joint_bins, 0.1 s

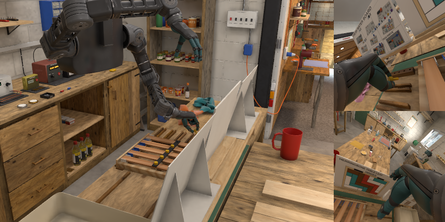R joints 121 17 -100 84 -95 77 -111, 592 9 590, 0 0 -100, 100 0 0, 96, tips 15 -12 123, 21 106 124, 4 106 125, -13 107 122. L joints -11 33 -32 110 -43 -79 95, 432 325 109, 33 30 -90, -64 -63 -44, 5, tips 16 -33 124, 15 -62 125, 6 -44 67, -10 -42 59. Torso joints 603. Base. Camera 1385 -1105 866, -59 73 -35, 77 63 2

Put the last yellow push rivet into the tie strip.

128 128 128 128 128 128 128 255 128 128 128 128 128 128 128 128 128 128 128 128 129 129 124 129 128 128 118 0 128 128 128 128 128 128 128 128 128 128 128 128 128 128 128 128
